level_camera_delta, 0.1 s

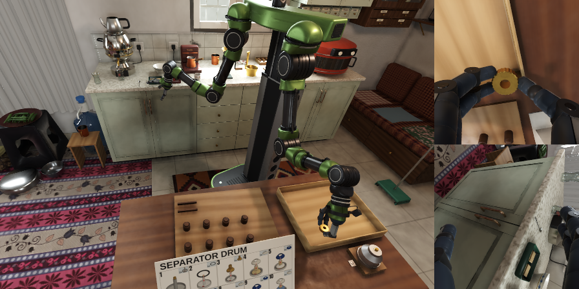R -406 751 1500, -74 62 26, -59 -79 20, 126, tips 0 -75 146, 12 74 147, -12 74 147. L 462 772 455, 0 100 0, -13 0 -99, 25, tips 0 21 145, 12 -21 146, -12 -21 146. Base. Camera 902, 4 64 77, 100 -6 0

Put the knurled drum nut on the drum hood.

R500500500500500500500i500500500m500500500 L581500471499484499485t500494498i500506499m500506498 B500500500
